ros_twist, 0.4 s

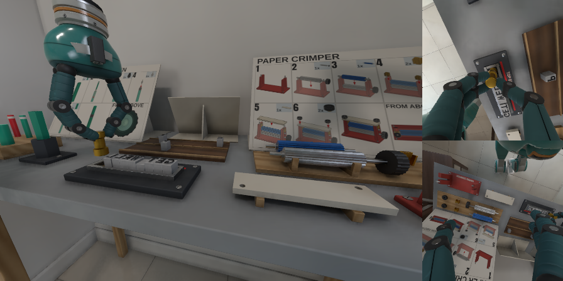R 321 -187 1123, 0 0 -100, 0 100 0, 126, tips 0 -75 146, 12 74 147, -12 74 147. L 446 150 880, -4 3 -100, 75 -66 -5, 9, tips 0 14 144, 12 -13 146, -12 -13 146. Base. Camera 184 -12 924, 96 -12 -26, -13 -99 0

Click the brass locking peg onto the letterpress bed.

right_twist: {linear: {x: 0.000, y: 0.000, z: 0.000}, angular: {x: 0.00, y: 0.00, z: 0.00}}
right_gripper: {position: 0.126}
right_thumb: {thumb_x: 0.000, thumb_y: 0.000, thumb_z: 0.000}
right_index: {index_x: 0.000, index_y: 0.000, index_z: 0.000}
right_middle: {middle_x: 0.000, middle_y: 0.000, middle_z: 0.000}
left_twist: {linear: {x: 0.000, y: -0.002, z: -0.020}, angular: {x: 0.00, y: 0.00, z: 0.00}}
left_gripper: {position: 0.000}
left_thumb: {thumb_x: 0.000, thumb_y: 0.000, thumb_z: 0.000}
left_index: {index_x: 0.000, index_y: 0.000, index_z: 0.000}
left_middle: {middle_x: 0.000, middle_y: 0.000, middle_z: 0.000}
cmd_vel: {linear: {x: 0.000, y: 0.000}, angular: {z: 0.000}}
